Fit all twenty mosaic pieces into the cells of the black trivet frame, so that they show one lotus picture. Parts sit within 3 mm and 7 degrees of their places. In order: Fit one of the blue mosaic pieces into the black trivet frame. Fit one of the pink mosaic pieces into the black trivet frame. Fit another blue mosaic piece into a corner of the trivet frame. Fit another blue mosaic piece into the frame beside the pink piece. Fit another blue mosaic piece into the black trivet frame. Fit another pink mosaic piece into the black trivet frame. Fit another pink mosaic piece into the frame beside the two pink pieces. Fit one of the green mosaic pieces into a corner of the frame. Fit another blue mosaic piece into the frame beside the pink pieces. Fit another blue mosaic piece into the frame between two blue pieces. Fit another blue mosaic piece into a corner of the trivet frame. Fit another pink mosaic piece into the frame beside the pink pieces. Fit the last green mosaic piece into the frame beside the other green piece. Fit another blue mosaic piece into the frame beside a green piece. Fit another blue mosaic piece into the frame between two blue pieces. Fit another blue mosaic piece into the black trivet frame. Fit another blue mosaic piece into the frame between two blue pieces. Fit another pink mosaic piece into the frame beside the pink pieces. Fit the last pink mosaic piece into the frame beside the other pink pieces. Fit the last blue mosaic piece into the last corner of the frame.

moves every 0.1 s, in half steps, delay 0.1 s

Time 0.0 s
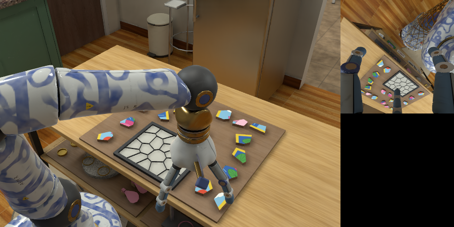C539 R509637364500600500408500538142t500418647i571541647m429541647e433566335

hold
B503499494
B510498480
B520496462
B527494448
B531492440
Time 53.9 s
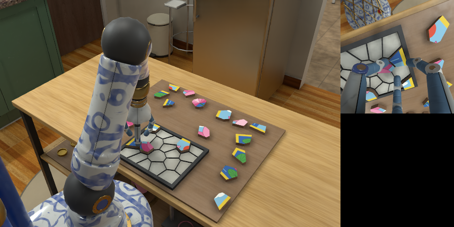C539 R474687460493600505500495600056t500464647i531518646m469518647e477571401

R613504526498536499500
R625504527500540497500
R631504526500540497500
R631504526500540497500
R632504528500542497500
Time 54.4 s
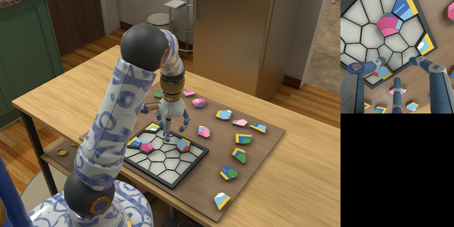C539 R506687466496600506534496594060t500462647i533519646m467519647e488577404

R631504526500542497500
R632506528500542497500
R632504528498540496500e555542504
R631504529498540496500
R631504529501540496500
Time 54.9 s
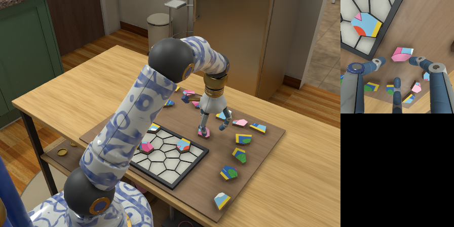C539 R541687472499600506566497575060t500462647i533519646m467519647e502590411

R630504531501540496500
R628506529498540496500
R614516529498536496500
R596524525500530497500
R567524521500520497500
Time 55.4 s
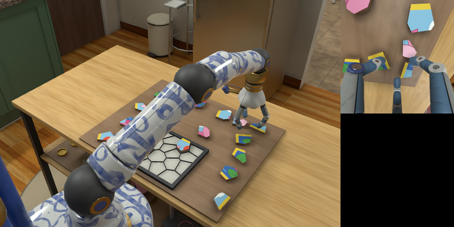C539 R570688477501600505586497551060t500462647i533519646m467519647e513616421

R542520517500512497500
R520512513
hold
hold
hold
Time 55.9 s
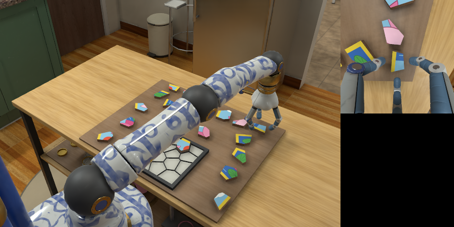C539 R577691478502600504589496544060t500462647i533519646m467519647e515626424

hold
hold
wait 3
R505502506
hold
hold
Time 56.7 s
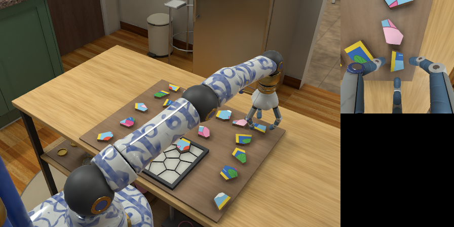C539 R578691479503600504589496545060t500462647i533519646m467519647e515627425

hold
R505512506500502500500t500505500i496497500m505497500
R507520508
R507524508500502500500t500505500i496498500m505497500
R505522506t500505500i496498500m505497500
R505516506t500505500i496498500m505497500
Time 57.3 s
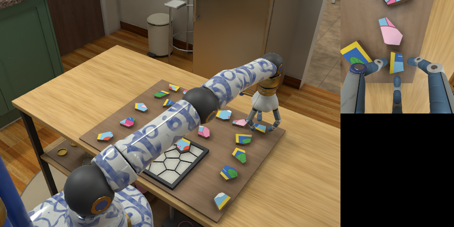C539 R578695479503600505590496543049t500468647i529517646m472516647e515629425

R505510506t500505500i496498500m505497500
Rt500505500i496498500m505497500
Rt500505500i496498500m505497500
R504504505t500505500i496498500m505497500
Rt500501500i496498500m501500499
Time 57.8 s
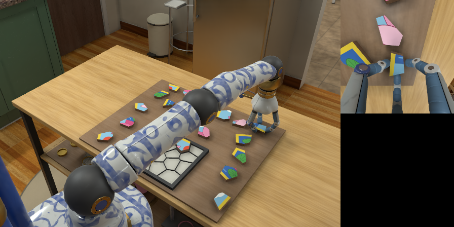C539 R578696479503600505590496543035t500475647i523514646m479512647e515630425

Rt500501500i499499500m502499499
R502504507t500505498i496497498m506496497
Rt500508497i493495497m510494496
hold
R504500505i493496497m508495497
R504486505
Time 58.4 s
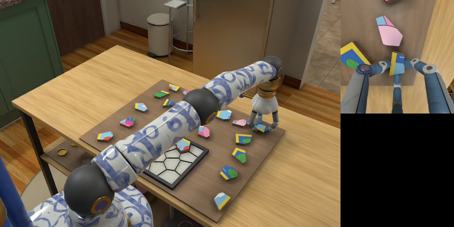C539 R578696479503600505590496543031t500477647i522513646m481511646e515630425

R502472504
R486468495497490500500
R469470481497478500500
R445476466496462502500
R423486452496448502500t500508497i492495496m509494496
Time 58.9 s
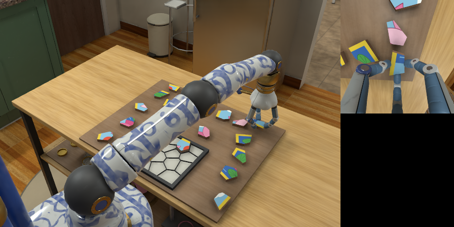C539 R572688475502600504582496557031t500477647i522513646m481511647e513612419

R405496443495434504500t500509497i490494496m510493496
R394500435495428504500t500509496m511493495e472392411
R390502434493426502500e466406412
R387504434493424502500
R386504436492424501500i490493496
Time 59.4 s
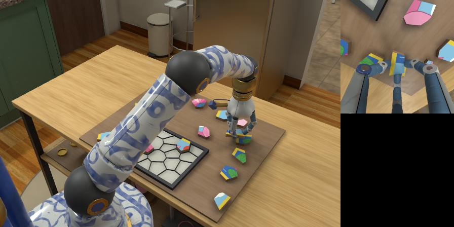C539 R547687460502600501538498592030t500477646i521513646m481511647e502586402

R388504435492424501500
R388504435493424500500
R390504437494426501500
R401508445494434501500
R418512456496444499500
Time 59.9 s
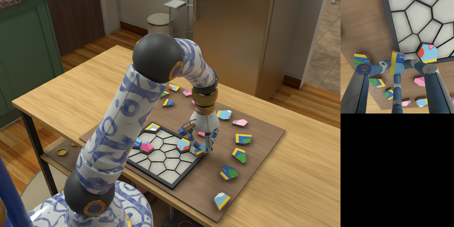C539 R518687442505600499472502596030t500477646i521513646m481511647e486572391

R443512469496460499500
R465510483497476500500
R484508495t500506498i494495497m506495497
hold
R501504506499500502500
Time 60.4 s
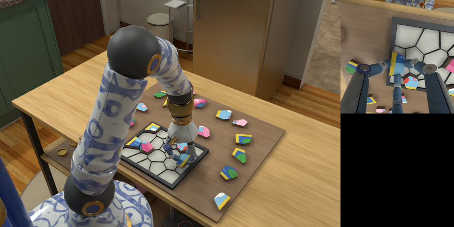C539 R507689435506600498448505586031t500476646i522512646m481511647e481569388

hold
R501504506
hold
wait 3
R498506506
hold
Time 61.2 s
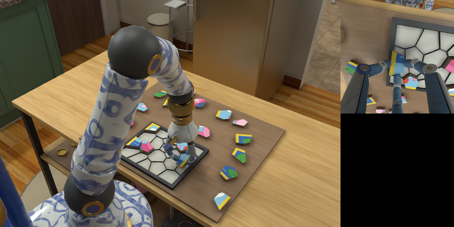C539 R507689435506600498448504585031t500476647i522512646m481511647e481569388

hold
hold
R495512504500498497500
R492518504498496496500
R494522505
R496524505
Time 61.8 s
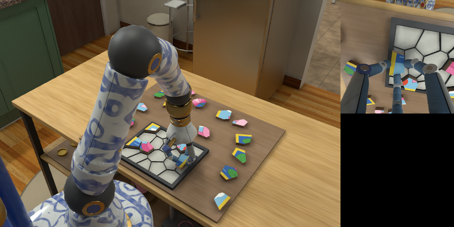C539 R506691435508600498447506585031t500476647i522512646m481511647e482570390

R498522503
R499516504
hold
hold
hold
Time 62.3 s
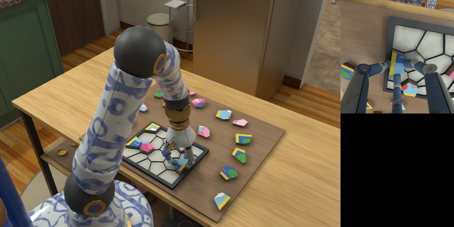C539 R506694435507600498447506585031t500476647i522512646m481511647e483571391

R499506504t500504499i497498499m503497499
Rt500501500i499500500m501500500
R499506504t500499500i501500500m499501500
R499502504t500498500i502501500m499501500
R499488504i502501500m498501500
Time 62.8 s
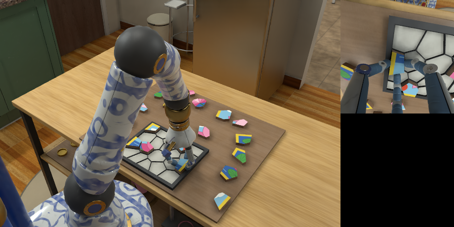C539 R506694435507600498447506585034t500474647i523513646m479512647e483571391

R502474507t500498500i503501500m498501500
R514472518500494500500t500492499i507504500m491505499
R530478533499488502500t500490499i509505500m489506499
R555490554500480503500t500492500i506504500m491505500
R576500572500474503500e569532502
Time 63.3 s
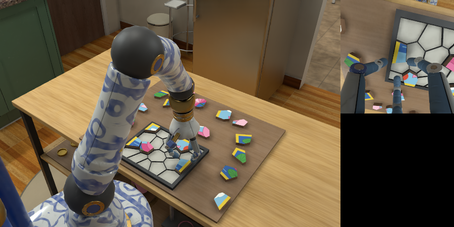C539 R512687441507600498440505580055t500465646i531518646m470517646e485571390

R590504586500468503500e586548510
R599506595499464504500
R602506600500462503500
R604506601500460503500
R604504601500460503500
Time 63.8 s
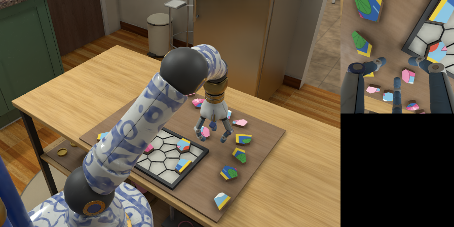C539 R538687465503600499418502557057t500463647i532518646m468518647e507590401

R602506600500462503500
R591514592500466503500
R575522577502472501500
R553524555501480498500
R534520538501488498500
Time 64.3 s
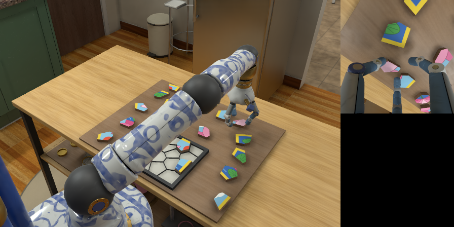C539 R559690484499600500405499532057t500463647i532518646m468518647e515618420

R516510522501494498500
hold
R502502507
hold
hold
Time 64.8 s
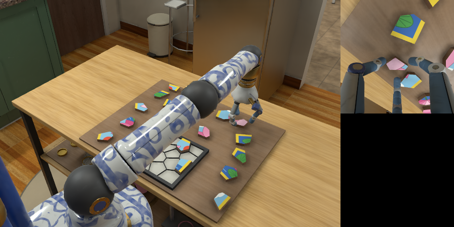C539 R561691486499600500405499530057t500463647i532518646m468518647e515622423

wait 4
R504502505
hold
hold
hold
R506512505t500506500i496498500m505498500
R511520506499502502500
R508522506t500506500i496498500m505498500
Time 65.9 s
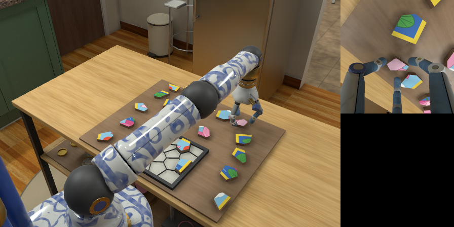C539 R562692486499600500405499531050t500468647i529517646m471517647e515624424

R505522506t500506500i496498500m504497500
R504516505500500500500t500506500i496498500m504497500
R504512505t500506500i496498500m504497500
Rt500506500i496498500m505497500
Rt500506500i497498500m505498500
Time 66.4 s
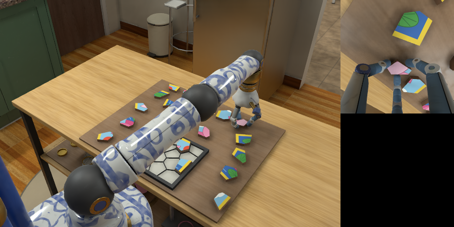C539 R562695486498600500405498531036t500476647i524514646m477513647e515626424

Rt500506500i497498501m505498500
Rt500500499i497498500m500500499
Rt500499499i496497500m500499499
Rt500503499i498499499m503497499
Rt500508498i496498498m508495498
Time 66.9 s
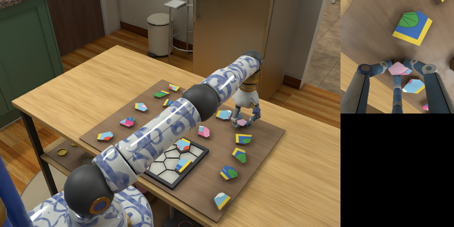C539 R562695486498600500405498531032t500478647i521512647m478513647e515626424

Rt500510497i493496497m511494496
R502500507
R502488507m510493496
R499472504500502500500i492496497
R491468498500512500500
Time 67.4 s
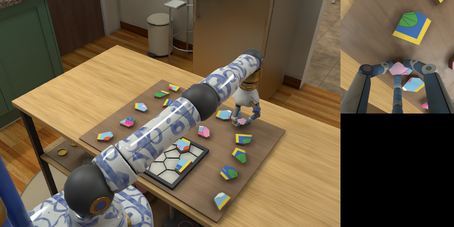C539 R562692486499600500405499531029t500480647i521512646m479513647e515624424

R480470493500526500500t500508497
R465478486500546500500i491496497m510492496
R452486481502564501500t500509497i491495496m511491495
R438494476500578503500t500509496i490495496m512491494e495414434
R433500472500584503500t500510496m513491494
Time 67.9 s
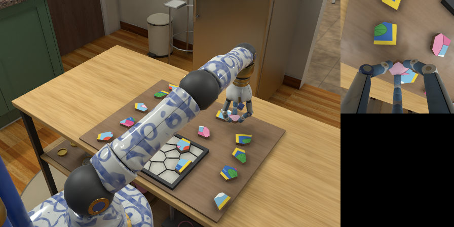C539 R549687480499600502434498575029t500481647i520512646m479513647e513607415

R431502472499588502500
R429502471499590502500m512491494
R428502473500590503500
R429502471502588501500
R428502473500588503500
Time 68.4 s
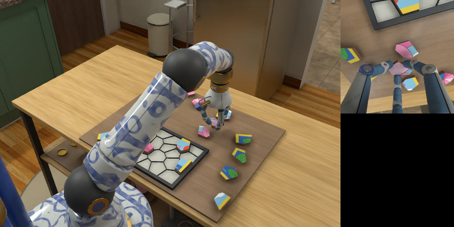C539 R532687473500600503501497600029t500481647i520512646m479513647e502589409

R426502472500590503500
R428502473499590502500
R428500473499588502500
R428502473500588503500
R429502471500588503500
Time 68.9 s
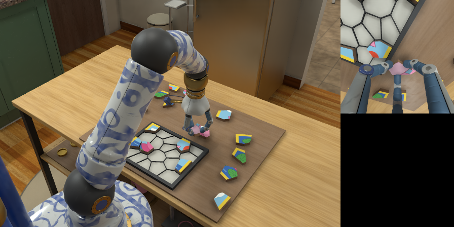C539 R513687465501600503573497569029t500481647i520512646m479513647e486577407

R428502473500590503500
R428504473499588502500
R435508476499578502500
R446510482499566502500
R463512489499546502500
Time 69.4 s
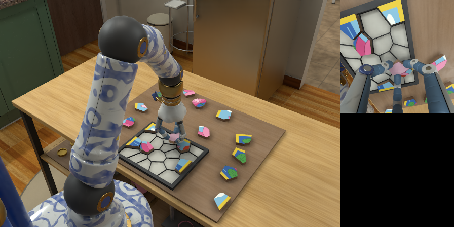C539 R495688456502600503600498498029t500481647i520512646m479513647e472571404

R478510493500528500500
R490508500500512500500
R498504503
hold
hold
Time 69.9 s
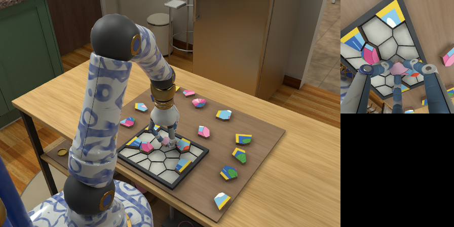C539 R493689456502600503599498490029t500481647i520512646m479513647e470570404

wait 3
R496506505499500502500
R494510505496500502500
R492514507
R494518505e509498484
R498520503
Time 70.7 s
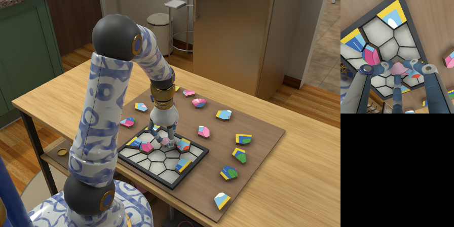C539 R492690456501600501599499490029t500481647i520512646m479513647e472571406

R500522503
R499518504
R499514504
hold
hold
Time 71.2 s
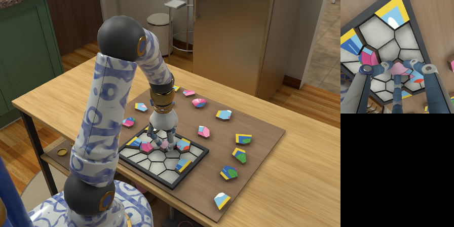C539 R491694456501600501599499490029t500481647i520512646m479513647e473573407

hold
hold
R499504504
R498504503
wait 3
R500504503t500505498i495498498m507495497
R500506503t500500501i499500500m501500500
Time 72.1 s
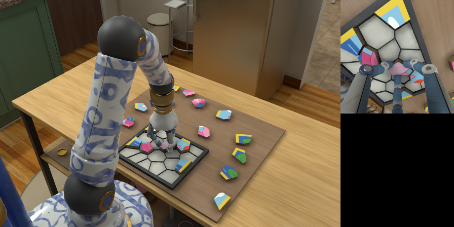C539 R491694456501600501599499490029t500481647i520512646m479513647e473573407

Rt500499500i501500500m499500500
R499502504t500498500i501501500m499501500
R499488504t500498499i502501500m498501500
R501472506t500497500i502502500m498501500
R514468511t500490500i507504500m493503500
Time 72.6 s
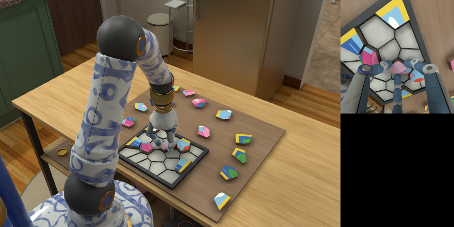C539 R491691456501600501599499490035t500477647i523514647m477515647e472572406

R533472520499502502500t500485500i512506500m489505499
R556486532t500483499i515508500m486507499
R577498541497504500500t500488499i511506500m491505499
R594504549498504499500i505503500
R603506553500504500500
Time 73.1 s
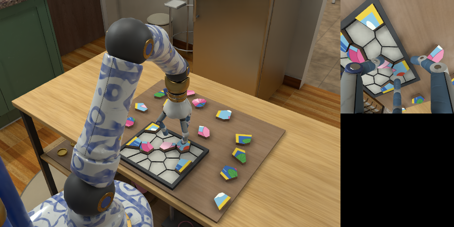C539 R510687465500600500599500487069t500458646i537522647m463521646e479576410

R595514550500504500500
R580522543501504498500
R554522531
R533518520501502498500
R514512511
